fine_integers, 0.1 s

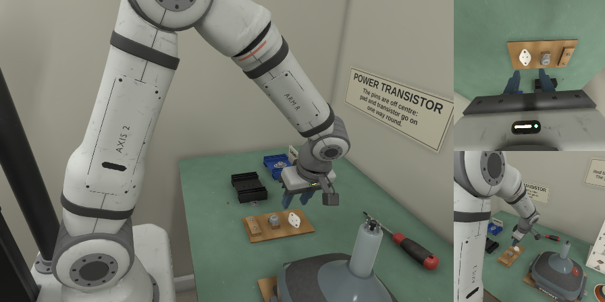R 485 119 843, -3 36 -93, -100 -4 1, 40. Camera 189 -386 1285, 21 86 -47, 97 -24 -1
48497,11889,84315,-20685,19916,3932,3956

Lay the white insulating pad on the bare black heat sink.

48922,11577,81190,-20303,20212,3753,3956
